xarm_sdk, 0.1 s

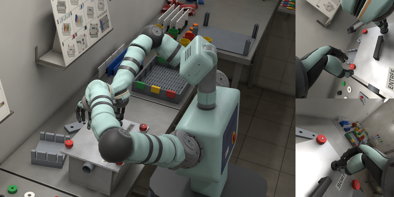R 380 -42 181, -2 -6 -100, 17 -98 5, 22, tips 13 23 104, 20 56 105, 5 58 105. L 419 176 269, 0 0 -100, -85 53 0, 34, tips 13 -16 104, 20 -63 105, 5 -63 105. Base. Camera -192 1438 1256, 26 -81 -53, -93 -36 11
right.set_servo_cartesian([380.3, -41.6, 180.9, 176.9, 1.7, 10.0])
right.set_gripper_position(232)
right.move_thumb(13.0, 22.7, 104.3)
right.move_index(20.1, 56.5, 105.2)
right.move_middle(4.9, 58.2, 105.0)
left.set_servo_cartesian([418.6, 176.2, 268.7, -179.9, 0.1, -122.0])
left.set_gripper_position(361)
left.move_thumb(13.0, -15.9, 104.4)
left.move_index(20.0, -63.0, 105.5)
left.move_middle(5.4, -62.5, 105.0)
base.move(0.0, 0.0, 0.0)

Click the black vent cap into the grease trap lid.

right.set_servo_cartesian([382.3, -43.3, 172.1, 178.7, 0.4, 10.0])
right.set_gripper_position(73)
right.move_thumb(14.9, 45.4, 96.3)
right.move_index(18.7, 45.6, 101.6)
right.move_middle(4.7, 46.1, 100.7)
left.set_servo_cartesian([418.5, 176.2, 268.7, -179.9, 0.1, -122.0])
left.set_gripper_position(364)
left.move_thumb(12.8, -16.0, 104.4)
left.move_index(20.3, -63.2, 105.4)
base.move(0.0, -0.1, 0.0)
